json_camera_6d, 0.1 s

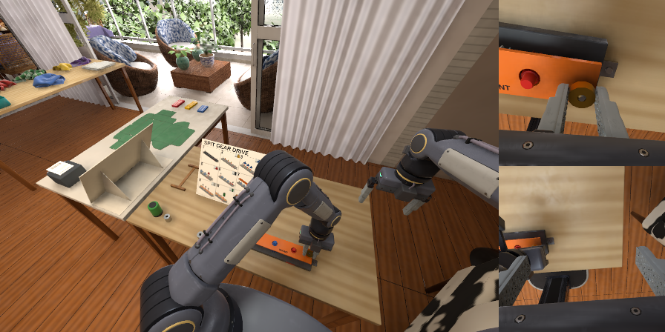R 400 113 558, 0 71 71, 94 25 -25, 110. L 231 336 721, -6 83 55, 96 20 -20, 27. Base. Camera 1597, 0 -71 -71
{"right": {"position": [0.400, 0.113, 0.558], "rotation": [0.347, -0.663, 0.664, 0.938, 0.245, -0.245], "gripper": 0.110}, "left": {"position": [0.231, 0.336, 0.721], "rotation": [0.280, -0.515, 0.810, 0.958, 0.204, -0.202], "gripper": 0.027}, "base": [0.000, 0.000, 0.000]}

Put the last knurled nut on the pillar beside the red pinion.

{"right": {"position": [0.400, 0.113, 0.558], "rotation": [0.347, -0.664, 0.663, 0.938, 0.245, -0.245], "gripper": 0.110}, "left": {"position": [0.231, 0.336, 0.721], "rotation": [0.281, -0.514, 0.810, 0.958, 0.204, -0.202], "gripper": 0.037}, "base": [0.000, 0.000, 0.000]}
